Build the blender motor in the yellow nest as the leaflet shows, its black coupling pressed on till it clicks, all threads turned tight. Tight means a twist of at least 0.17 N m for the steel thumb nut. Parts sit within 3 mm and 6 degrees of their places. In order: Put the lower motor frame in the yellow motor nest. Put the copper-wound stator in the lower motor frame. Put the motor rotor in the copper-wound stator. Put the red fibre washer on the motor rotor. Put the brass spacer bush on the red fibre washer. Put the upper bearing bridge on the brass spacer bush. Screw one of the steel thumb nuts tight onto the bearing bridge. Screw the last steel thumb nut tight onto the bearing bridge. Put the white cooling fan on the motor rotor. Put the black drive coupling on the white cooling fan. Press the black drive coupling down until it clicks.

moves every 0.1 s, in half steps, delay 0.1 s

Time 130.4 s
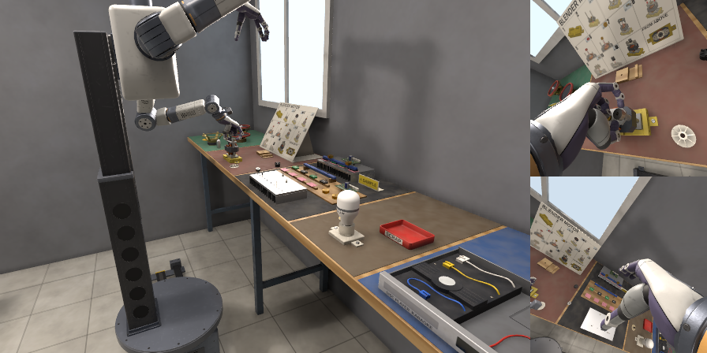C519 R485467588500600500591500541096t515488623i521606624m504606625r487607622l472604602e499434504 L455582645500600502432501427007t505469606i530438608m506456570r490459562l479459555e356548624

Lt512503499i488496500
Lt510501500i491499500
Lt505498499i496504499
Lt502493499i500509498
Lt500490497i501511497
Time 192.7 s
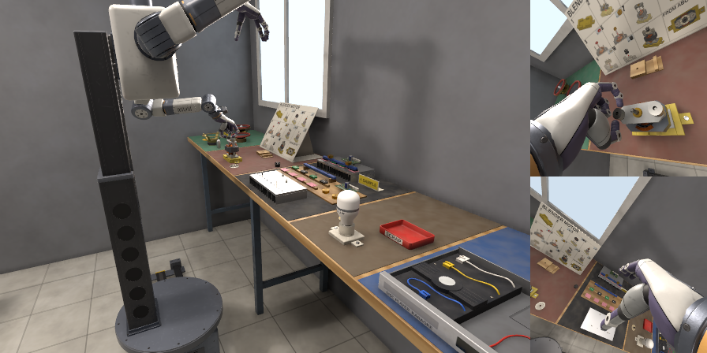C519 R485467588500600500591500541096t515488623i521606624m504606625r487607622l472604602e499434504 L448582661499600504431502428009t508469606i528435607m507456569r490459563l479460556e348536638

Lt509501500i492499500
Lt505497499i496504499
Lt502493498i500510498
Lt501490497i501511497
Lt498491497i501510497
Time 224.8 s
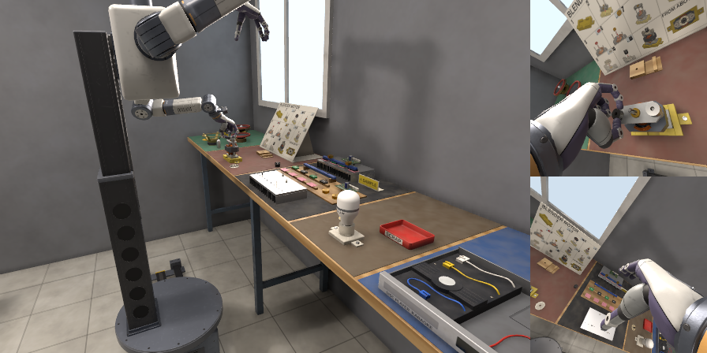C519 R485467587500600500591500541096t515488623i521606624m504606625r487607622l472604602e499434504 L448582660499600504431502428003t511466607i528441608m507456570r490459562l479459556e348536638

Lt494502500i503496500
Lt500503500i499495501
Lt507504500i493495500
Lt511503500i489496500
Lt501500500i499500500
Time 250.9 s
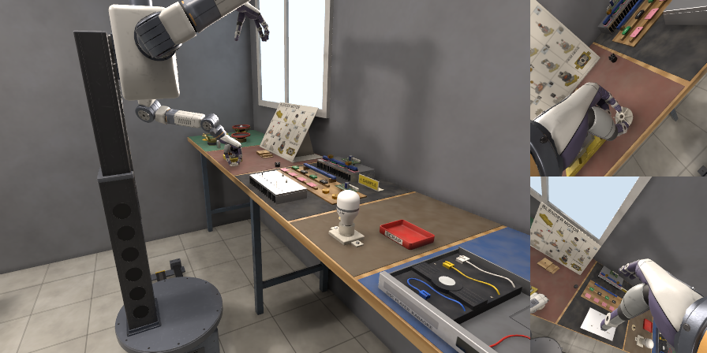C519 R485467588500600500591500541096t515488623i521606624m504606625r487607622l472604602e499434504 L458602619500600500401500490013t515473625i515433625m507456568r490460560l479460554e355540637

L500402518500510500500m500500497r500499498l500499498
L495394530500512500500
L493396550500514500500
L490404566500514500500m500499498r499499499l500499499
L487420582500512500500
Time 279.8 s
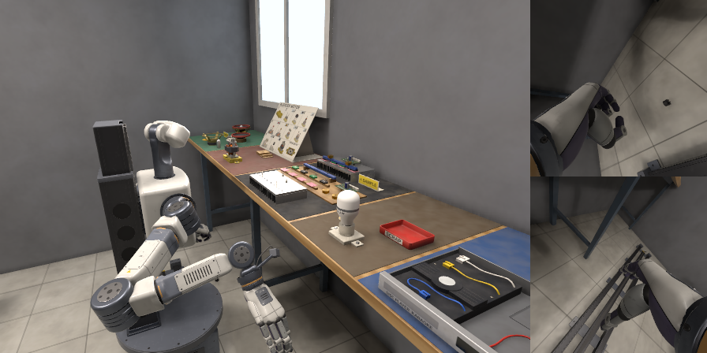C519 R499665411500600500563500422096t515488623i521606624m504606625r487607622l472604602e405633406 L399737659486594531409500459003t518466606i518440608m507456575r490460566l478461560e311652623

R500542500e500546500 L500542500e500544500
R500544500e500544500 L500544500e500544500
R500544500e500544500 L500544500e500544500
R500546500e500544500 L500546500e500544500
R500544500e500544500 L500544500e500544500
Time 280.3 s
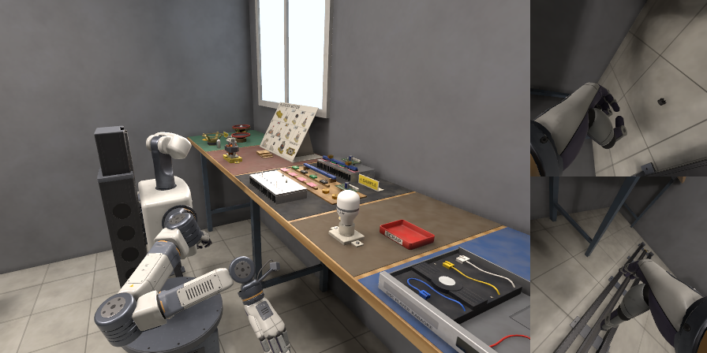C519 R499676411500600500563500422096t515488623i521606624m504606625r487607622l472604602e405644406 L399748659486594531409500459003t518466606i518440608m507456575r490460566l478461560e311663623

R500544500e500544500 L500542500e500544500
R500536500e501544498 L500536500e497538503
R500528500e504540498 L500530500e496532505
R500518500e503528500 L500518500e497520503
L500508500e499508502
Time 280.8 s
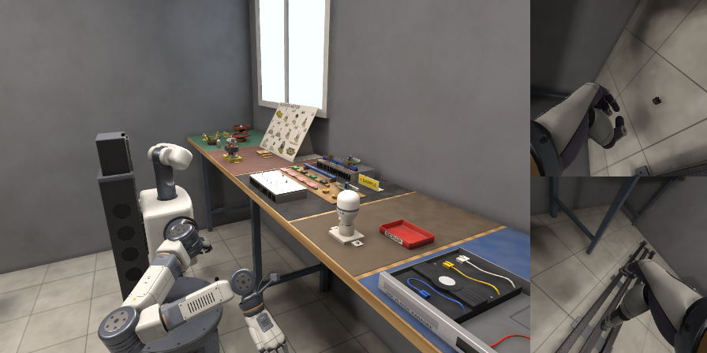C519 R499684411500600500563500422096t515488623i521606624m504606625r487607622l472604602e405655406 L399757659486594531409500459003t518466606i518440608m507456575r490460566l478461560e311673624

Le500502500
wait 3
Lt500501502i499498503
Lt500509511i497488512
Lt500526518i496471517
Lt499537514i497462511
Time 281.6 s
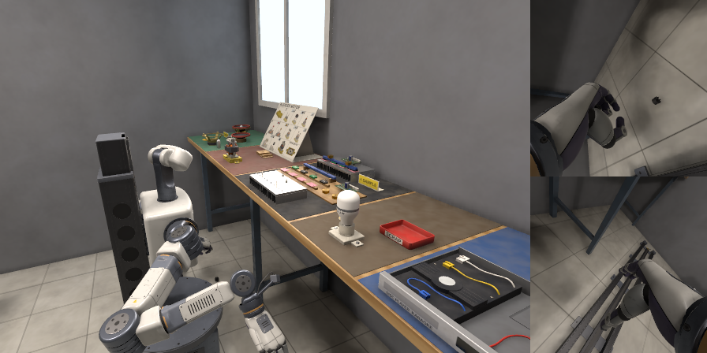C519 R499685411500600500563500422096t515488623i521606624m504606625r487607622l472604602e405657406 L399757659486594531409500459007t518469610i517436613m507456575r490460566l478461560e311674624

Lt499531506i500469502
Lt498520500
Lt498510499
hold
hold
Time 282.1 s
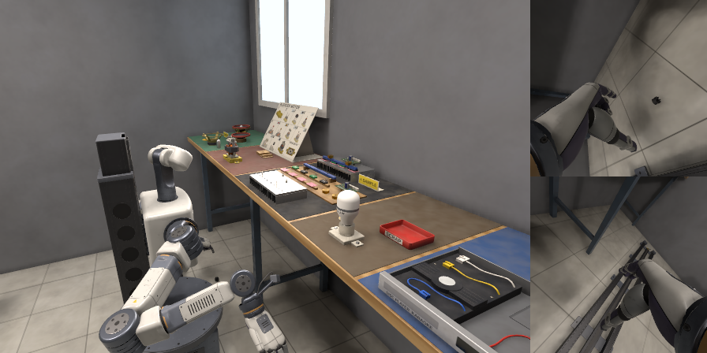C519 R499685411500600500563500422096t515488623i521606624m504606625r487607622l472604602e405657406 L399757659486594531409500459070t515511623i515395623m507456575r490460566l478461560e311674624

hold
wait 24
L514524502507502501500t500490501i500510502
L530548502514506505500t500484501i500518502
L541566501518508507500t500485500i500516501
L541566501518508507500t500488500i500512500
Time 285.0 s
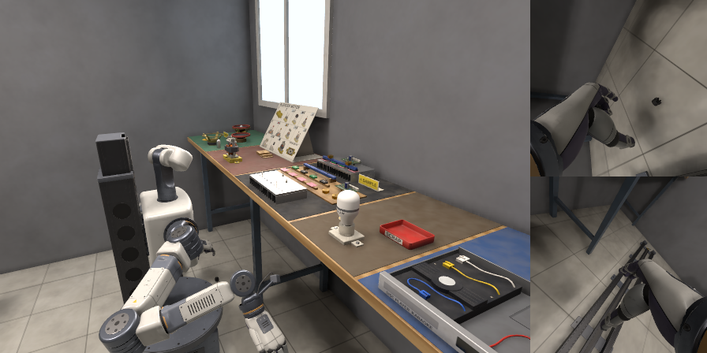C519 R499685411500600500563500422096t515488623i521606624m504606625r487607622l472604602e405657406 L403763660485592537408500461052t515499624i515409625m507456575r490460566l478461560e313680622

L538566502520510507500t500486500i500512500e545572476
L536568502520510507500t500496500i500504500e546568469
L531570501522510508500t500491500i501507500m500500499r500500499l501500499e547564461
L527572500523510507500t500497500i500505500r499500500l501500500
L523572498525512508500t500497500
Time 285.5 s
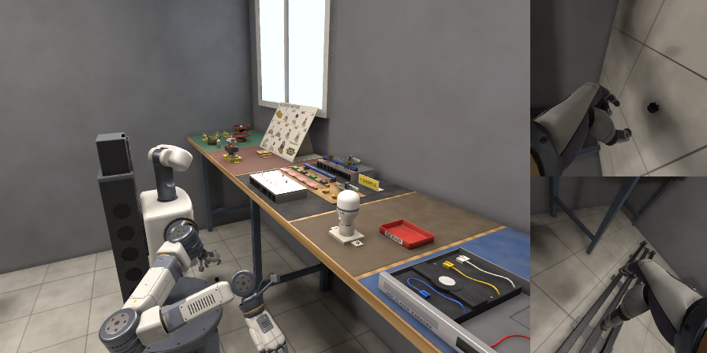C519 R499685411500600500563500422096t515488623i521606624m504606625r487607622l472604602e405657406 L411779661482583553405500468031t515485624i515422625m507456574r490460566l479461559e324698615

L518570497523512507500t500497500r500500501
L510560498522510506500t500495499i500506499r501500500
L504548495517508505500t501484498i502517497m500500498r500500497l500500498
L500528497t500496500i501504500m499500500r500500499l500500499
Lt500503501i500494501m500500501r500500501l500500501
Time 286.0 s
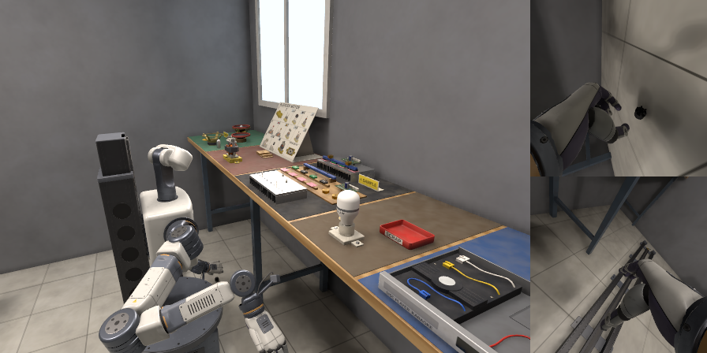C519 R499685411500600500563500422096t515488623i521606624m504606625r487607622l472604602e405657406 L415794661483571568403500476013t516474623i516435624m507457573r490460564l479461559e335710602

L499500502501500498500m500500502l500500501
hold
Lt500502500
hold
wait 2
L500516503
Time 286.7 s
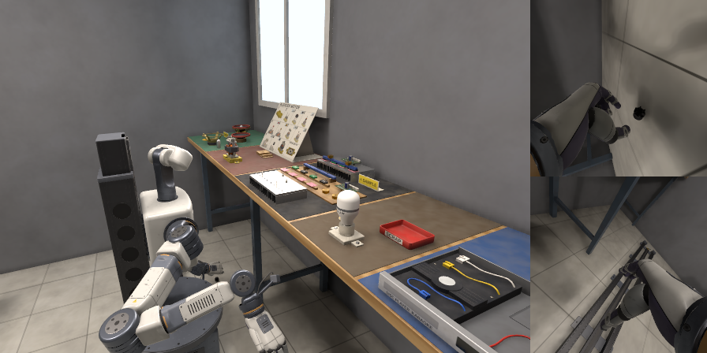C519 R499685411500600500563500422096t515488623i521606624m504606625r487607622l472604602e405657406 L415794661484571569403501476024t515481624i516426625m506457574r490460566l479461559e336710601

L502534504
L503546505499498502500
L502546504
L500540503
L500532500500498500500
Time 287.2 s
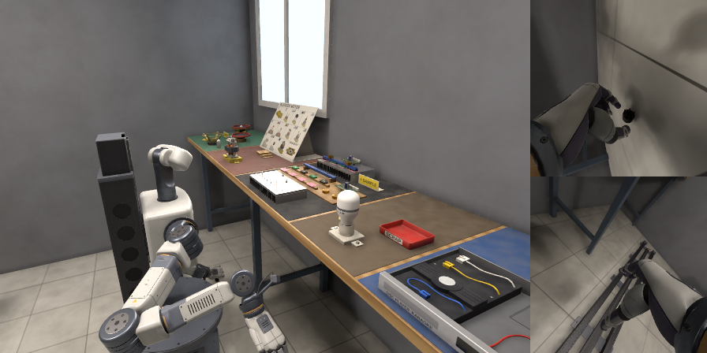C519 R499685411500600500563500422096t515488623i521606624m504606625r487607622l472604602e405657406 L415802662482571568403500475024t515481624i516426625m506457574r490460566l479461559e341714599

L500518500
hold
hold
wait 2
Lt500488500i500511500
hold
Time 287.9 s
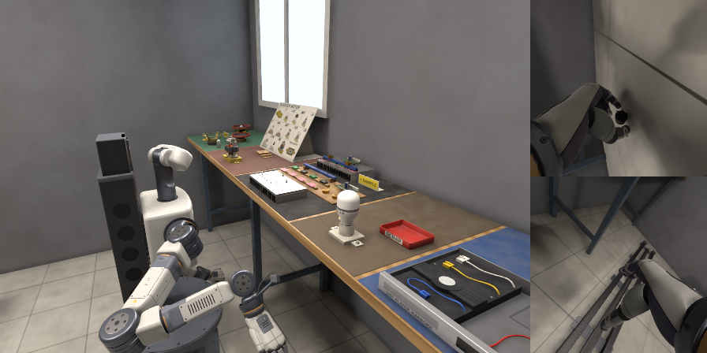C519 R499685411500600500563500422096t515488623i521606624m504606625r487607622l472604602e405657406 L415806662482571568403500475024t515480624i516427625m506457574r490460566l479461559e344715599

L500502500t500488500i500512500
Lt500497499i500504499
Lt501490496i502512496m500500497r500500498l500500498
Lt502481493i503519492r500500497
Lt502479493i503520493m500500497l501500497
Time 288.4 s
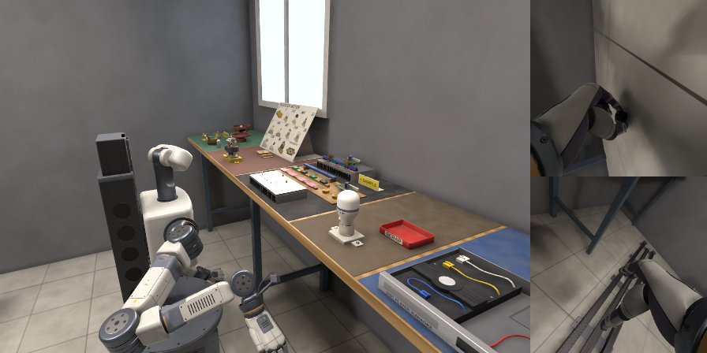C519 R499685411500600500563500422096t515488623i521606624m504606625r487607622l472604602e405657406 L415806662482571568403500475011t515472624i516436625m506456573r490460565l478461558e344715599

Lt502478493i503520493m500500497r500500497
Lm500500497r500500497l501499498
Lm500500497r500500497l501500498
Lm500500497r500500497l500500498
hold
Lm500500497r500499497l500500498
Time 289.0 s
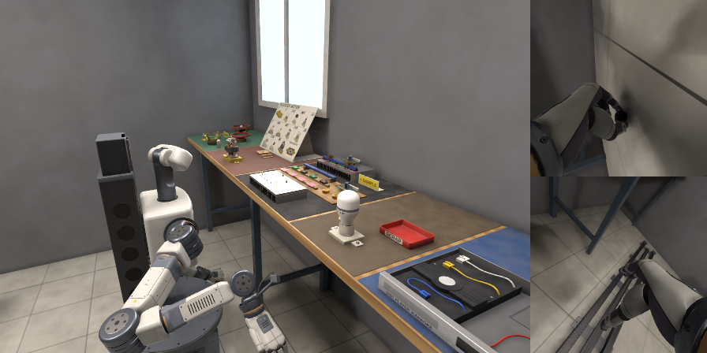C519 R499685411500600500563500422096t515488623i521606624m504606625r487607622l472604602e405657406 L415806662482571568403500475010t515471624i515436625m507456567r491460559l479460554e344715599

L500498500
L500488500m500500497r499499498l500499498
L499474502498500499500e479490508
L497454503496498499500e466480515
L496438502491496498500m500499499r500499499l500499499e455472524
L492426501489496498500
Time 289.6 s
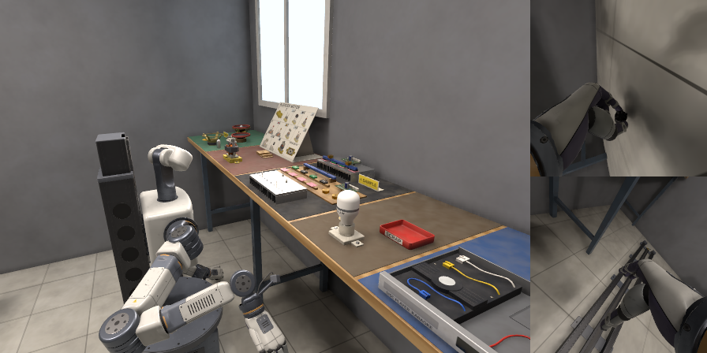C519 R499685411500600500563500422096t515488623i521606624m504606625r487607622l472604602e405657406 L415801662482572567403500474010t515471624i515436625m507456563r490459557l478459552e341713600

L487424499487494497500
L484422500486494495500
L482422500482492493500
L477422499481492494500
L474424499481492494500
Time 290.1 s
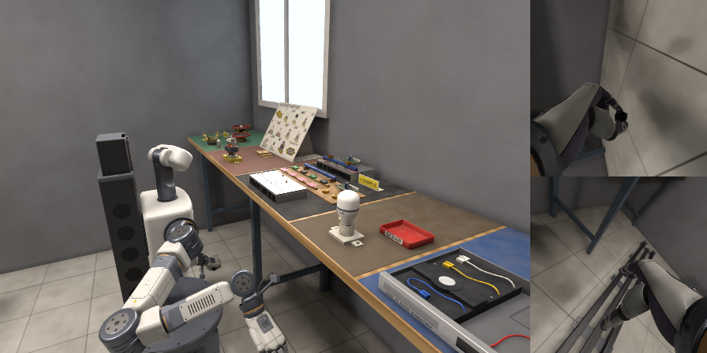C519 R499685411500600500563500422096t515488623i521606624m504606625r487607622l472604602e405657406 L412783662482580558405500470010t515471624i515436625m507455563r490458556l478459551e328703608

L472426499481492494500e452430551
L470426501480492493500e454426547
L469426499480492493500e456422541
L469430496481492491500e460422531
L469436496482492493500e465426525
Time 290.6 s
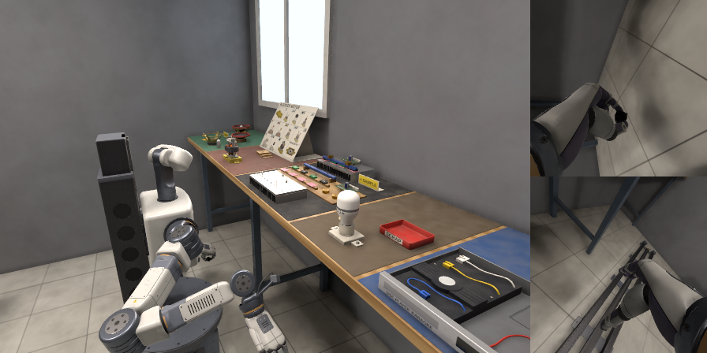C519 R499685411500600500563500422096t515488623i521606624m504606625r487607622l472604602e405657406 L405765660484589542407500464010t515471624i515436625m507455563r490458556l478459551e316686619

L473446498484492494500e471436518
L482462500488494495500e479452511
L490482499
L497496500
hold
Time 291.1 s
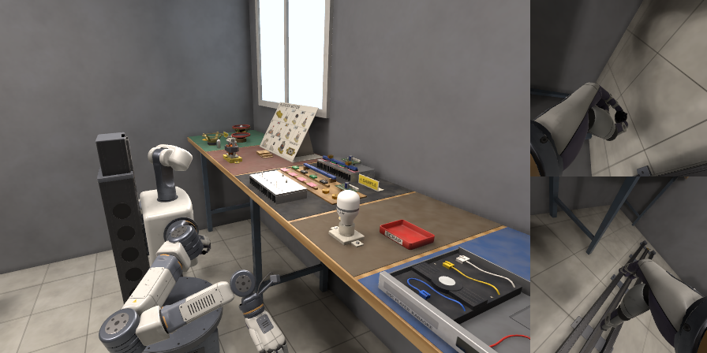C519 R499685411500600500563500422096t515488623i521606624m504606625r487607622l472604602e405657406 L399754659486594531409500459010t515471624i515436625m507455563r490458556l478459551e310672624

hold
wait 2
R500496500 L500498500
R500490500e500490500 L500492500e500490500
R502482501e500482500 L500482500e500482500
R500476500e500474500 L500476500e500474500
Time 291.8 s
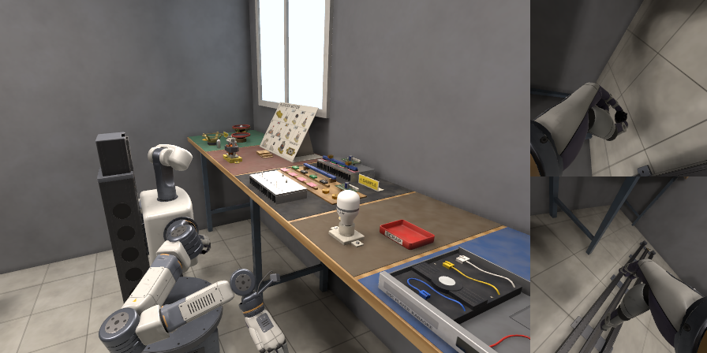C519 R499684411500600500563500422096t515488623i521606624m504606625r487607622l472604602e405656406 L399753659486594531409500459010t515471624i515436625m507455563r490458556l478459551e310672624

R500470500e500468500 L500470500e500470500
R500462500e498460499 L500462500e500462500
R500456500e500456500 L500456500e500456500
R500450500e500452500 L500450500e499450502
R500444500e501450498 L500444500e499446502
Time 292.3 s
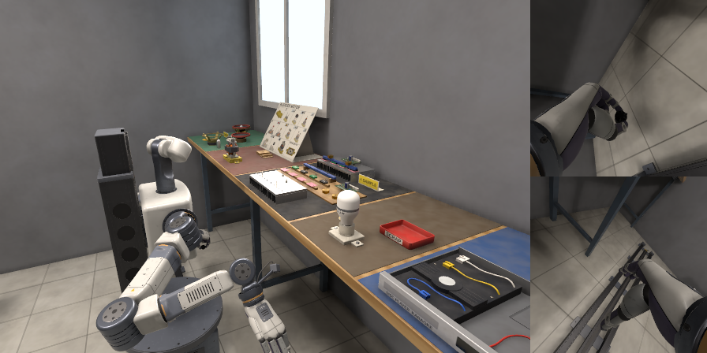C519 R499675411500600500563500422096t515488623i521606624m504606625r487607622l472604602e406648406 L399744659486594531409500459010t515471624i515436625m507455563r490458556l478459551e310663624

R500444500e501448498 L500442500e499446502
R500446500e501450498 L500446500e499448502
R500454500e500454500 L499452502e500454500
R500456500e500456500 L499456502e500456500
R500458500e499456502 L500458500e500458500
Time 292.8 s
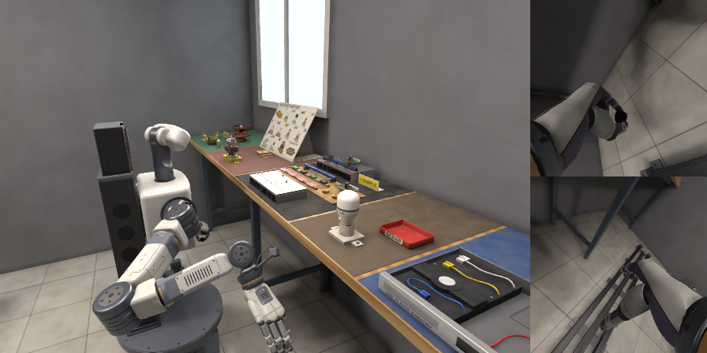C519 R499662411500600500563500422096t515488623i521606624m504606625r487607622l472604602e406636406 L399731660486594531409500459010t515471624i515436625m507455563r490458556l478459551e309651624

R500456500e500456500 L500458500e500456500
R500454500e500454500 L500454500e500454500
R500454500e500454500 L500454500e500454500
R500456500e499454502 L500456500e500456500
R500456500e500456500 L500454500e500456500
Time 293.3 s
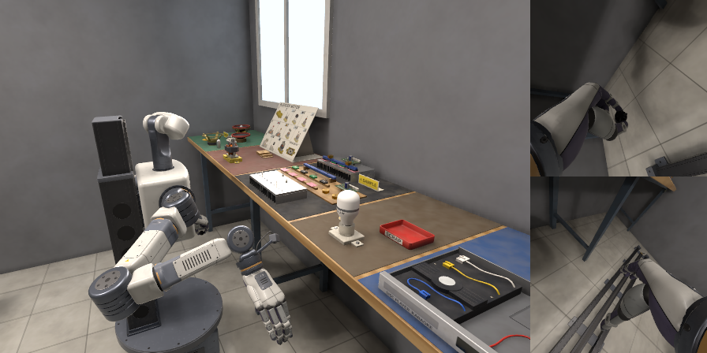C519 R499651411500600500563500422096t515488623i521606624m504606625r487607622l472604602e406625406 L399720659486594531409500459010t515471624i515436625m507455563r490458556l478459551e309640624

R500458500e499458502 L500456500e500458500
R500458500e500458500 L500458500e500458500
R500458500e499456502 L500460500e500458500
R500456500e499456502 L500458500e500456500
R500454500e500454500 L500452500e500454500
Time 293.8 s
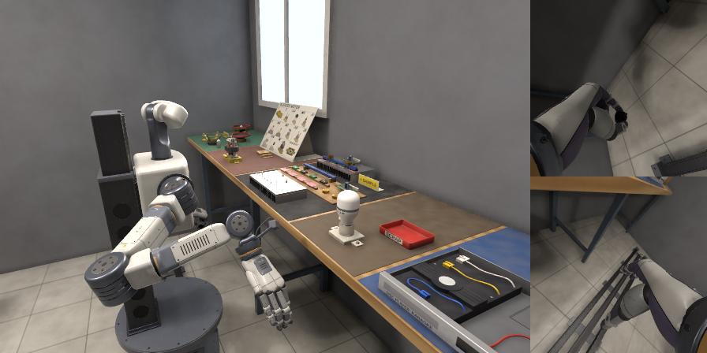C519 R499640411500600500563500422096t515488623i521606624m504606625r487607622l472604602e406614406 L399710659486594531409500459010t515471624i515436625m507455563r490458556l478459551e309629624

R500454500e500454500 L500452500e500454500
R500454500e500454500 L500452500e500454500
R500454500e500454500 L500456500e500456500
R500456500e500456500 L500458500e500456500
R500456500e500456500 L500458500e500456500
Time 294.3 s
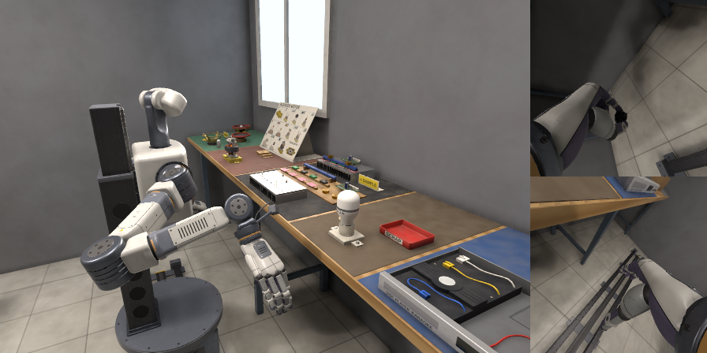C519 R499629411500600500563500422096t515488623i521606624m504606625r487607622l472604602e406603406 L399698659486594531409500459010t515471624i515436625m507455563r490458556l478459551e309618624

R500456500e499456502 L500456500e500456500
R500454500e500454500 L500454500e500454500
R500454500e500454500 L500454500e500454500
R500454500e500454500 L500452500e500454500
R500458500e500456500 L500456500e500456500
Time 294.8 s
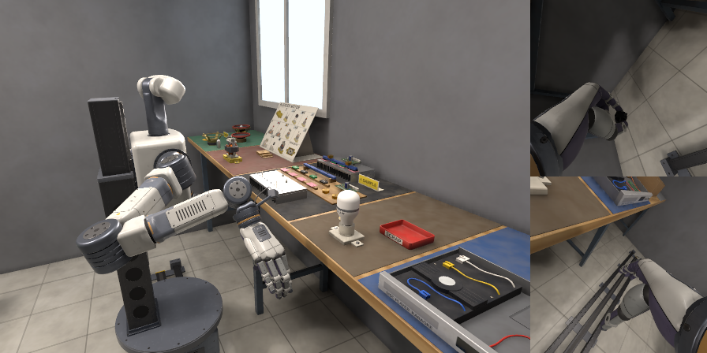C519 R499618411500600500563500422096t515488623i521606624m504606625r487607622l472604602e406592406 L399687659486594531409500459010t515471624i515436625m507455563r490458556l478459551e309607624

R500456500e500456500 L500454500e500456500
R500456500e500456500 L500458500e500456500
R500456500e500456500 L500456500e500456500
R500456500e500456500 L500458500e500456500
R500454500e500454500 L500454500e500454500
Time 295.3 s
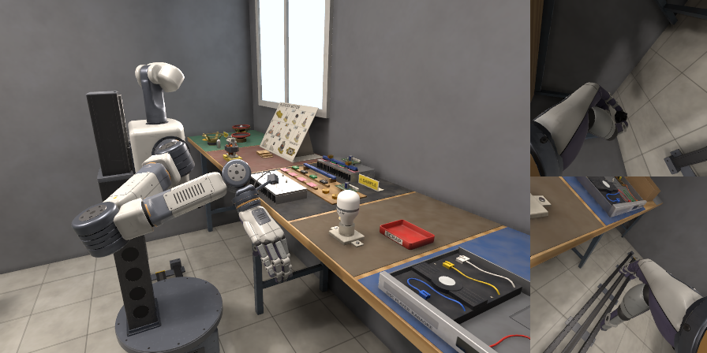C519 R499608411500600500563500422096t515488623i521606624m504606625r487607622l472604602e406581406 L399677659486594531409500459010t515471624i515436625m507455563r490458556l478459551e309596624

R500454500e500454500 L500454500e500454500
R500454500e500454500 L500454500e500454500
R500456500e500456500 L500454500e500456500
R500458500e500456500 L500458500e500458500
R500458500e500458500 L500458500e500458500
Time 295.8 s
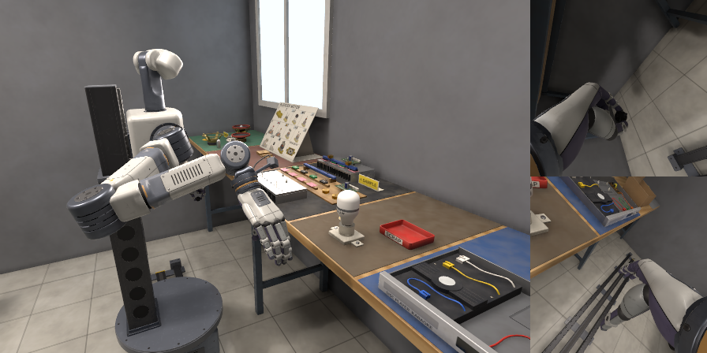C519 R499597411500600500563500422096t515488623i521606624m504606625r487607622l472604602e406570406 L399665659486594531409500459010t515471624i515436625m507455563r490458556l478459551e309585624

R500458500e500458500 L500458500e500458500
R500460500e499458502 L500460500e501460498
R500464500e496458502 L500464500e503462497
R500472500e496464502 L500472500e503468497
R500482500e497474500 L500480500e501478498
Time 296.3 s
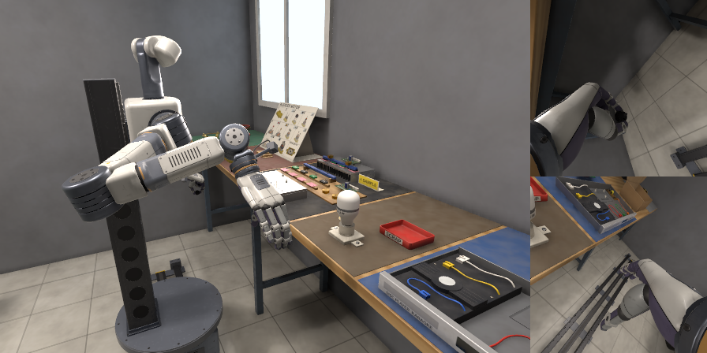C519 R499587411500600500563500422096t515488623i521606624m504606625r487607622l472604602e406560406 L399656659486594531409500459010t515471624i515436625m507455563r490458556l478459551e309575624

R500490500 L500490500e500488500
R500494500
hold
hold
R500496500 L500496500
R500492500e500494500 L500490500e500492500
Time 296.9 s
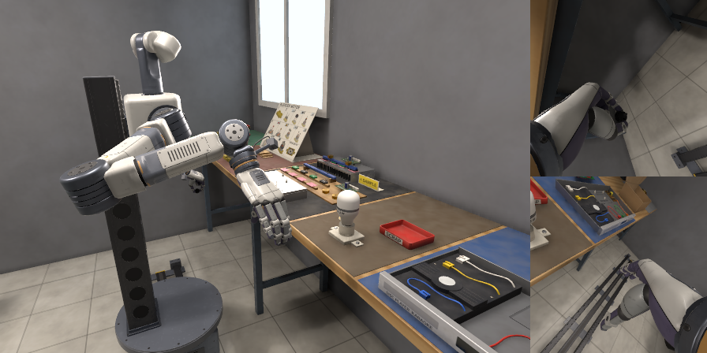C519 R499585411500600500563500422096t515488623i521606624m504606625r487607622l472604602e405556406 L399654660486594531409500459010t515471624i515436625m507455563r490458556l478459551e310572624

R500482500e500484500 L500482500e500482500
R500470500e500472500 L500470500e500470500
R500458500e500462500 L500460500e500460500
R500448500e501454498 L500448500e499450502
R500444500e501450498 L500444500e499446502
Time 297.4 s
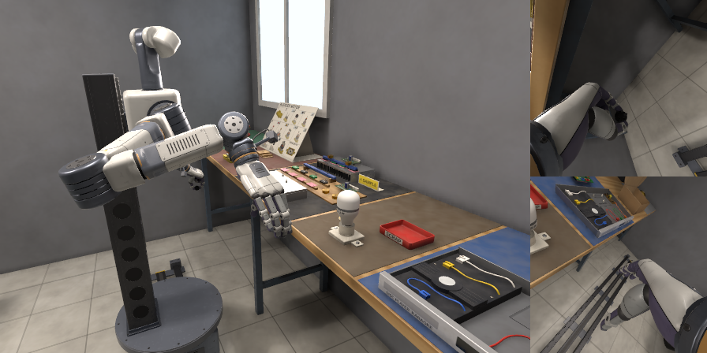C519 R499580411500600500563500422096t515488623i521606624m504606625r487607622l472604602e405552406 L399649660486594531409500459010t515471624i515436625m507455563r490458556l478459551e310567624

R500446500e501448498 L500444500e499448502
R500450500e501452498 L500450500e500452500
R500454500e500456500 L500454500e500454500
R500454500e500454500 L500454500e500452500
R500452500e500452500 L500452500e500452500
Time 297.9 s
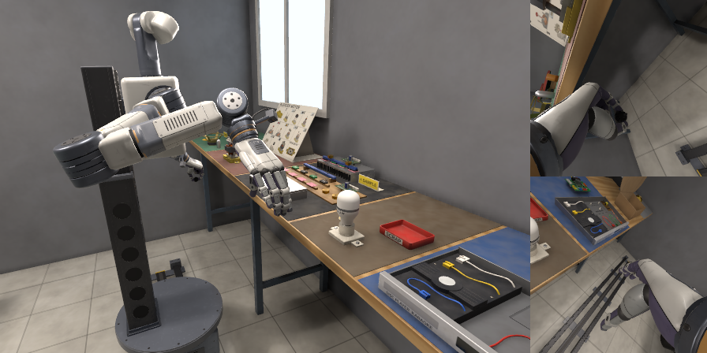C519 R499567411500600500563500422096t515488623i521606624m504606625r487607622l472604602e406540406 L399636659486594531409500459010t515471624i515436625m507455563r490458556l478459551e309555624

R500456500e500452500 L500454500e500454500
R500454500e500454500 L500454500e500454500
R500452500e500452500 L500452500e500452500
R500452500e500452500 L500452500e500452500
R500452500e500452500 L500452500e500452500
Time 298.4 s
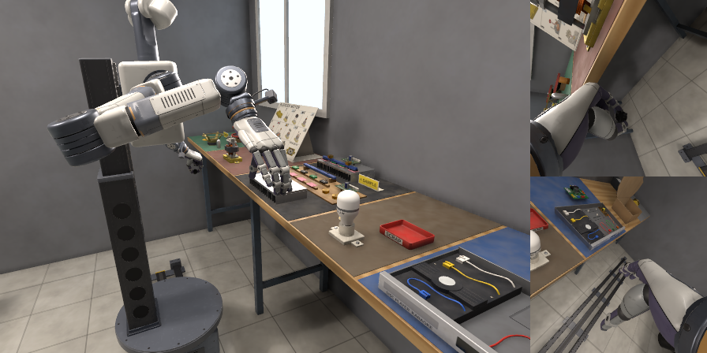C519 R499556411500600500563500422096t515488623i521606624m504606625r487607622l472604602e406528406 L399624659486594531409500459010t515471624i515436625m507455563r490458556l478459551e309543624

R500454500e500452500 L500454500e500454500
R500454500e500454500 L500456500e500456500
R500458500e500456500 L500456500e500458500
R500460500e500460500 L500458500e500458500
R500458500e500458500 L500458500e500458500
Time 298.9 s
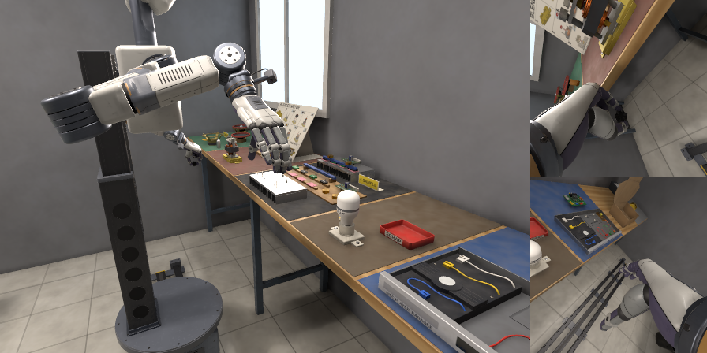C519 R499544411500600500563500422096t515488623i521606624m504606625r487607622l472604602e406517406 L399613659486594531409500459010t515471624i515436625m507455563r490458556l478459551e309532624

R500458500e500458500 L500458500e500458500
R500458500e500458500 L500458500e500458500
R500464500e499460502 L500464500e501462498
R500472500e496464502 L500474500e503468497
R500484500 L500484500
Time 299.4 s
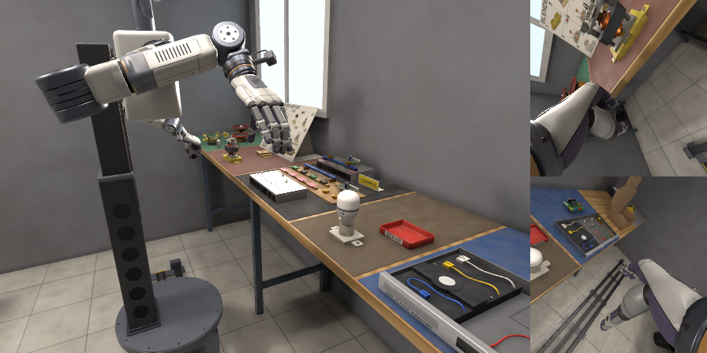C519 R499534411500600500563500422096t515488623i521606624m504606625r487607622l472604602e406507406 L399603659486594531409500459010t515471624i515436625m507455563r490458556l478459551e309522624

L500494500
hold
hold
hold
L500494500
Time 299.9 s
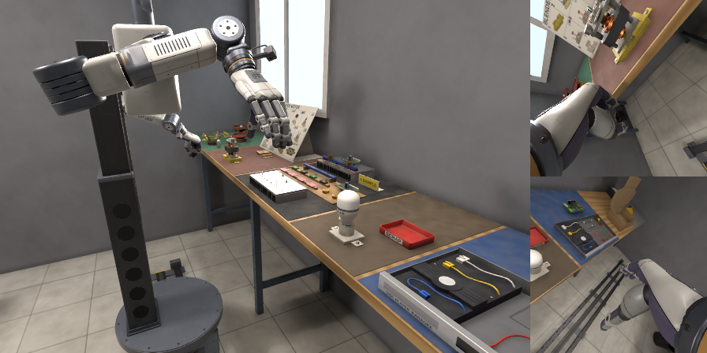C519 R499533411500600500563500422096t515488623i521606624m504606625r487607622l472604602e405504406 L399602659486594531409500459010t515471624i515436625m507455563r490458556l478459551e310520624

L502474501494500498500e495478509
L504448501487500494500e488462508
L513418503477500490500e484466494
L523402501471498488500e485484481
R500500500 L537396500468498485500e495494496
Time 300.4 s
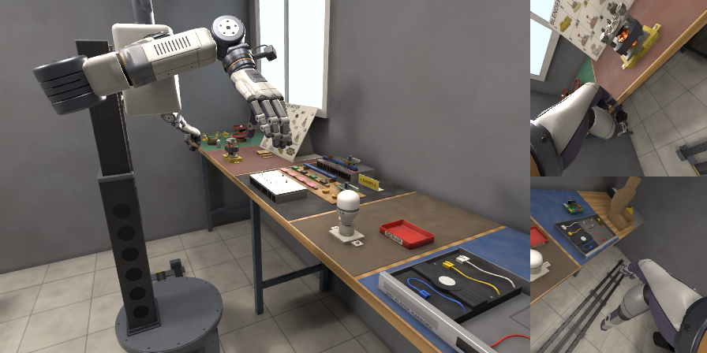C519 R499533411500600500563500422096t515488623i521606624m504606625r487607622l472604602e405504406 L401590660490597521409500459010t515471624i515436625m507455563r490458556l478459551e308515624

L551400497463500484500e509508514
L565410496462500483500e527534527
L573424495461500484500e544564528
L579440495461500484500e559578536
L585450494461500484500e564558551
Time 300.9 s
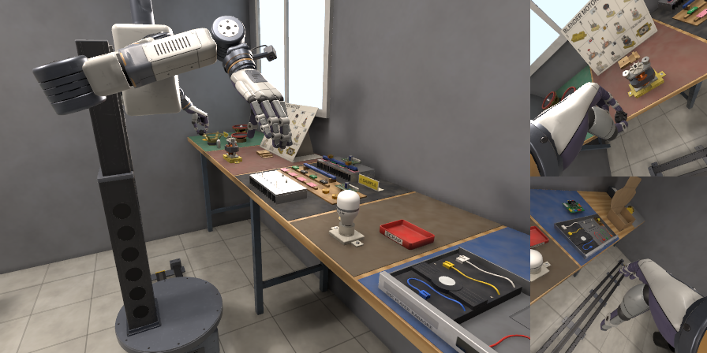C519 R499533411500600500563500422096t515488623i521606624m504606625r487607622l472604602e405504406 L415569657503600491409499459010t515471624i515436625m507455563r490458556l478459551e311520626

L586466493462500483500
L587476491463498484500
L586488493463498484500
L582496495463498484500
L575506496462498483500
